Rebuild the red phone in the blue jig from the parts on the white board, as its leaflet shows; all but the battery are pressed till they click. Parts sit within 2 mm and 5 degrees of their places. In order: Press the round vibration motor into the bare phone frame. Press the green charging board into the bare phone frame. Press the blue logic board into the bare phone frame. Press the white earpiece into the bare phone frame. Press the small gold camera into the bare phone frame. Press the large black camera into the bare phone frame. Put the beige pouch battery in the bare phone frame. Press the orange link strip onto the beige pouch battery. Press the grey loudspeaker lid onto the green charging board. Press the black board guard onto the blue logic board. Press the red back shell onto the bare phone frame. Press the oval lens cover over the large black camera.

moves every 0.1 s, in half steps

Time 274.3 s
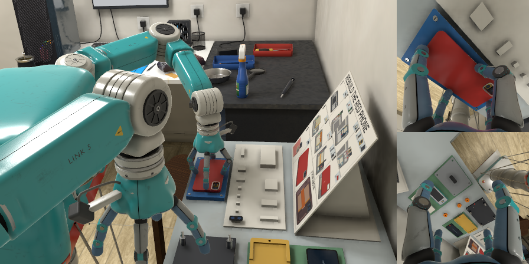C526 R478599368500600499503501600126t500427623i572500623m500572623r428500623e432558315 L500663520499600501599501485062t500537623i580500620m500461623r420500620e470583579

L498524500
L498524500
hold
L498522502498500500500
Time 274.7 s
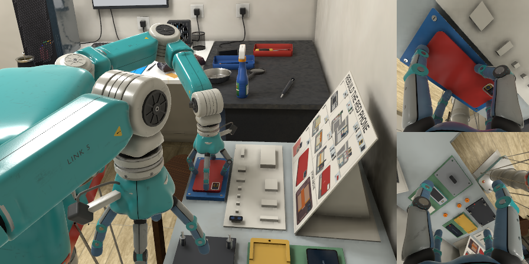C526 R478599368500600499503501600126t500427623i572500623m500572623r428500623e432558315 L500663520499600501599501485063t500536622i580500620m500460622r420500620e470584579

hold
hold
L498510500
L498500500t500499501i504500498m500507501r496500498
L498494500t500504501i511500493m500500501r489500493
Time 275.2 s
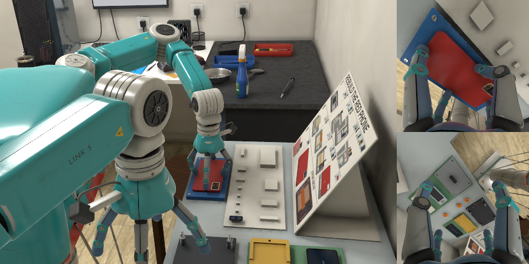C526 R478599369499600499503501600126t500427623i572500623m500572623r428500623e432558315 L500663520498600500599502485062t500536622i580500620m500461622r420500620e470584580

L498490500t500508501i513500492m500495501r489500493
L498482500t500509500i511500492m500494500r489500492
L498476500t500506500i509500493r491500493
L498476500t500502500
